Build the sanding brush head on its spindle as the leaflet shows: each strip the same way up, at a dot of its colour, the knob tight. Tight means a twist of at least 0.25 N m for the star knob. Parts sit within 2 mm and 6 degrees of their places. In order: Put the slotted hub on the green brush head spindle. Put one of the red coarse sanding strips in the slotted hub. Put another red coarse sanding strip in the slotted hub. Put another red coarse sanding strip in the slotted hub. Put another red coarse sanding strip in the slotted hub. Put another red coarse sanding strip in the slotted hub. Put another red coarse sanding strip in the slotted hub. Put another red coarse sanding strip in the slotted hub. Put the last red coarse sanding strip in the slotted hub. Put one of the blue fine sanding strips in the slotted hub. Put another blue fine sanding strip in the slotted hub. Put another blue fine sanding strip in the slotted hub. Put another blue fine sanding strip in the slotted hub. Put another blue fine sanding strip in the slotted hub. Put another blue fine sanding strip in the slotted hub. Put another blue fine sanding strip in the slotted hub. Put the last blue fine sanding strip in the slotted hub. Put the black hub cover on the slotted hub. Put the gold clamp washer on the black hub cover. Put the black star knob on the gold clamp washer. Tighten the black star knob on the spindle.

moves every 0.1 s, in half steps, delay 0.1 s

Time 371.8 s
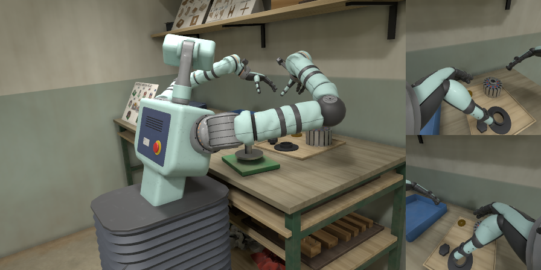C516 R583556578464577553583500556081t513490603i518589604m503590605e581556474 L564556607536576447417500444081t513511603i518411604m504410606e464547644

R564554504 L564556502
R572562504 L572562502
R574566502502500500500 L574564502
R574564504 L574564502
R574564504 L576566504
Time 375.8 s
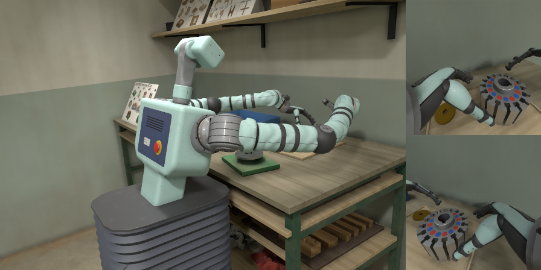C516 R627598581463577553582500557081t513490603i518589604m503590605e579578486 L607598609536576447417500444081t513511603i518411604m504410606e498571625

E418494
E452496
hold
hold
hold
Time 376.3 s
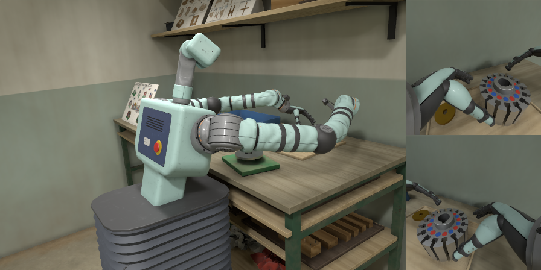C516 R627598581463577553582500557081t513490603i518589604m503590605e579578486 L607598609536576447417500444081t513511603i518411604m504410606e498571625

hold
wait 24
R496498499 L498498498
R493504503 L501502494
R491510509 L502508488
R487516516 L507518481
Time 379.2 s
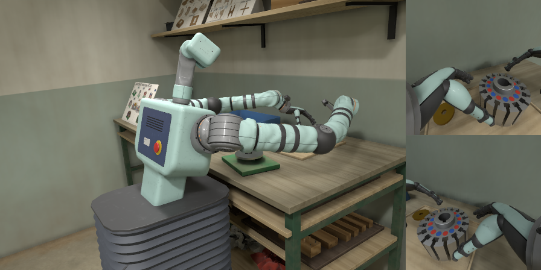C516 R626599582463577553582500557081t513490603i518589604m503590605e579579487 L608599608536576447417500444081t513511603i518411604m504410606e498571624

R485518520 L509522479
R485516516 L509518481
R488512510 L504510484
R493504505 L499504492
hold
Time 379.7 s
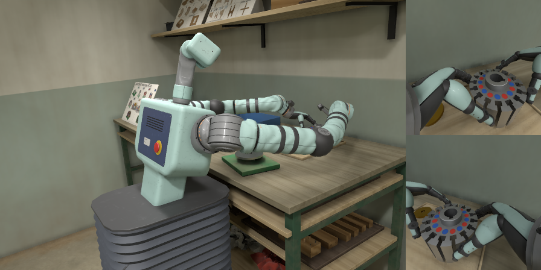C516 R623604586463577553582500557081t513490603i518589604m503590605e578581489 L611604604536576446417500444081t513511603i518411604m504410606e501573621

R496496499
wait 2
Rt500501501i500499501m500498500 Lt500494501i500504501m500502499
Rt500505501i500495501m500495500 Lt500491501i500508501m500505499
Rt500504501i500495501
Ri500501500m500495500 Lt500498500i500502500m500506500
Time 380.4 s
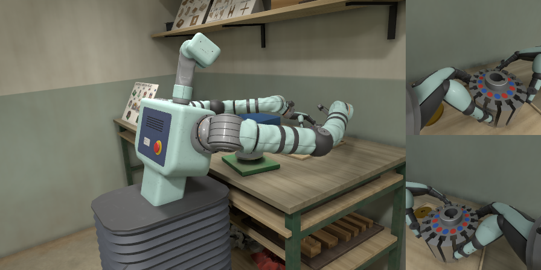C516 R624604586463577553582500557081t513492604i518586605m503587605e578581489 L611604604536577447417500444079t513506604i518415605m504414605e501574621

Rt500503501i500501500m500499500 Lt501489502i500507502m500503501
Rt501515502i500495501m500497500 Lt501478502i500515503m500506501
Rt501528502i500484503m500493500 Lt502475502i500517503m500505501
Rt502539499i500475503m500489500 Lt503480501i500515502
Rt504535499 Lt504483501m500502500
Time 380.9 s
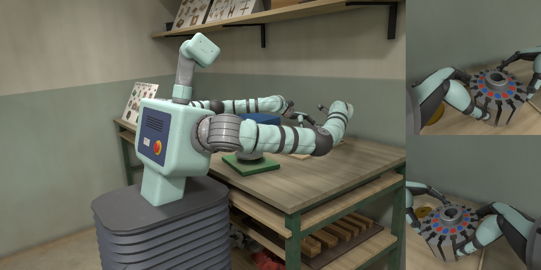C516 R623604586463577553582500557072t510498605i517585605m503580605e578581489 L611604605536577447417500444070t510501605i518416605m504421606e501574621

R495498505t507529498i500476502m500494500 Lt505485501i500513501
Rt509516499i500485501m500498500 L501498494t506486501i500512501
R490498511t510507500i500490501m500502500 L501498490t506488501i500511501m500499500
R488498512t509502500i500495500m500505500 L502498486t506490501i500509501m500498500
R486496514t510498500i500498500m500506500 L502498484t507492502i501507502m500497500
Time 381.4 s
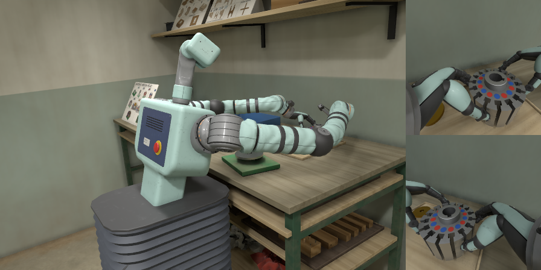C516 R624604586464577553583500556058t507507605i516581606m504574605e578581489 L611604605536577447417499444071t509502604i516416605m503421606e501573620

R484496516 L505498482t507494502i501506502m500497500
R483498518t510499501i501498501m500503500 L505498481t507494501i502505501
R483498518t509500501i502498501m500502500 L505498479t505490501i503507501
R485498518t507502501i504497501m500502500 L507500479t505484502i503511502m500502500
R485498516 L507500477t506480502i503514502m500504500
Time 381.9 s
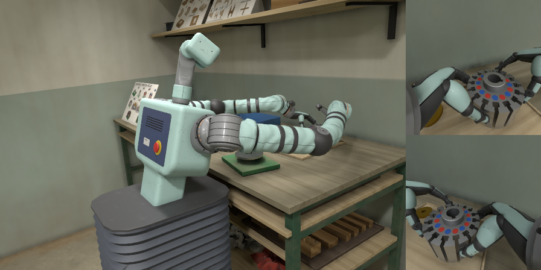C516 R623604588464577552583500556074t505497603i514587604m503581605e578581490 L612604604536577447418500443074t506504603i514416604m503418606e502573619

Rt508507502i504493502m501499500 Lt507483502i503512502m500503500
Rt509510502i504491502m501497500 Lt508485502i503511502m500502500
R486498514 Lt509487502i504510502m501501500
Lt509489502i504509502
Lt509491502i504508502m501500500
R484498516 L503500478i504507502
R481498519 L506500475t509492502
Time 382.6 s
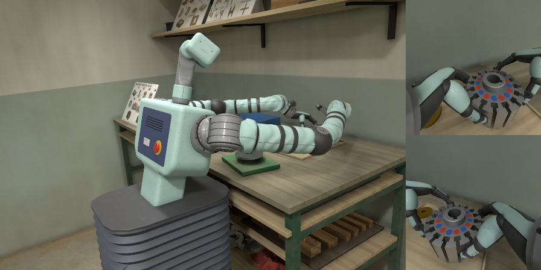C516 R623604588464577552583501556076t503497603i514589603m502583605e578581490 L613604603536577447418499443074t504503603i514415604m503418605e503573618

L506500475
Lt510491503
Lt510490503i504510502
R483498518 Lt510488503m501502500
R483498518 Lt511484503i504513503m501504501
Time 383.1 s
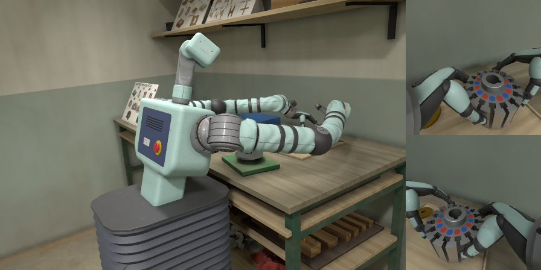C516 R622604588464577552583501556077t502497603i514590603m501584604e578581490 L613604603536577448418499443076t502504603i513414604m503417605e503573618

R483498518t510511502i503488503 L504500476t511482503i504514503
R481498519t510513502m503495501 L506500475
Rt510514502i503487504m503494501 Lt511481503i504515503m501505500
Rt511515502i503486504 L504500474t512478503i504517503m501506500
Rt511516502i504485504m503492501 Lt512477503
Rt511517502i504484504
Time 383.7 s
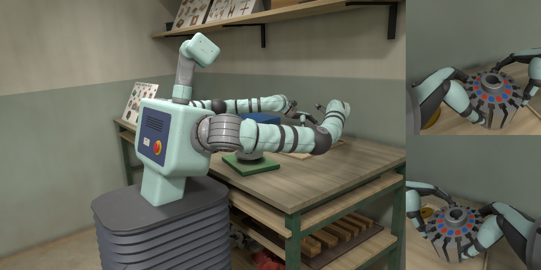C516 R622604588464577552583501555078t501497603i514590603m501585604e578581491 L613603603536577448418499443075t500503603i513414604m502417605e503573618

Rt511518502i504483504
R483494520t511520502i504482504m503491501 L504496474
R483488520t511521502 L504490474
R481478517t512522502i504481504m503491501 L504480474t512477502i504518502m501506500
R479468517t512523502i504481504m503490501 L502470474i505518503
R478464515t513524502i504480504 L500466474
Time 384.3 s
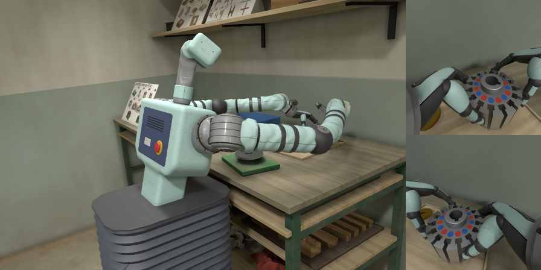C516 R623602589464578552584501555077t499497602i513589603m501585605e579579490 L614602603536578448418499442074t498503602i512415604m501417605e503571618

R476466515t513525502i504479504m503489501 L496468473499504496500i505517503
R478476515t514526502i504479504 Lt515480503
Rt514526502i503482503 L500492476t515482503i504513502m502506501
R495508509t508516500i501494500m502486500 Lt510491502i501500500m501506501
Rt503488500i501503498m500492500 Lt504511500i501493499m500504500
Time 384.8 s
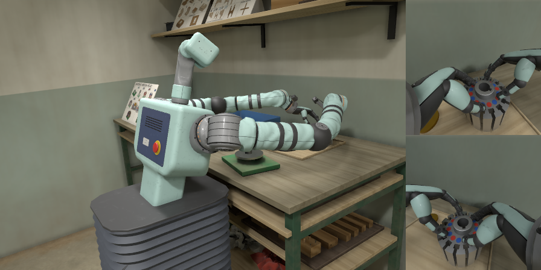C516 R620597591464577553583500556038t512522605i517568607m504578605e578578492 L614597599536577447418500443049t511487605i517430607m504420606e504570617

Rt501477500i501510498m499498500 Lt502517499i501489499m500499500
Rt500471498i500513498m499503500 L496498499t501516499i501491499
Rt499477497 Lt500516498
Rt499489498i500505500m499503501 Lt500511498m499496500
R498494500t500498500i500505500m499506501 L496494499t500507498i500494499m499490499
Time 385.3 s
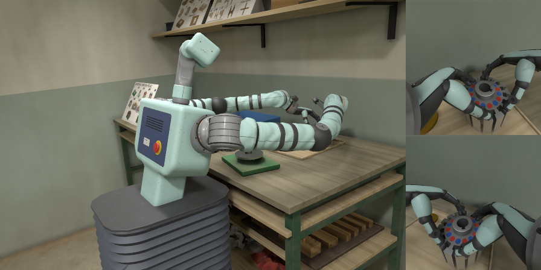C516 R620597591464577553582500557074t513493603i517580605m504579605e578578492 L614598600536577447417500444071t513504605i518419606m504421605e504570617

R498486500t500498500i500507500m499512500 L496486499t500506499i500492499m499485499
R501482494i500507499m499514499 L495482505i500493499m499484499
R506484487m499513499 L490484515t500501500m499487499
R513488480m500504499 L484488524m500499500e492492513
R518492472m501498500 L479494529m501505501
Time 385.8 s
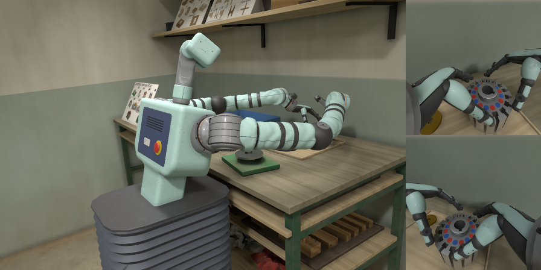C516 R622595589463577553582500557081t513489603i518587605m503594605e579577491 L613595602536577447417500443081t513511603i518411604m503404604e504569618

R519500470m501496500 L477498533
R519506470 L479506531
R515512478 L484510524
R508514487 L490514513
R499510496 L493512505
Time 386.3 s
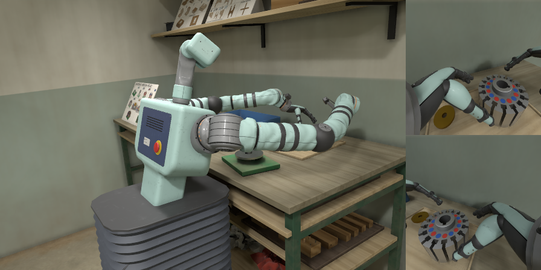C516 R628598582463577553582500557081t513489603i518587605m503590605e579578488 L609598610536577447417500444081t513510603i518411604m504410606e499570624

R496504499
hold
L496498497
hold
hold
L496496499
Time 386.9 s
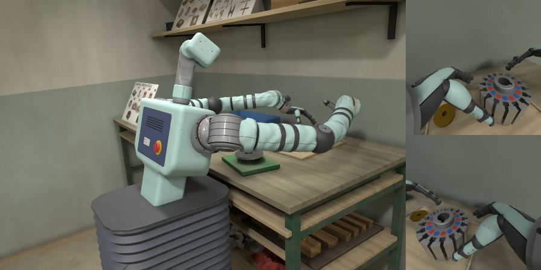C516 R628599582463577553582500557081t513489603i518587605m503590605e579578488 L609599610536577447417500444081t513510603i518411604m504410606e498571624

hold
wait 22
R491504503 L499506494
R489514508 L504514486
R486522514 L507522483
R484526516 L507528479
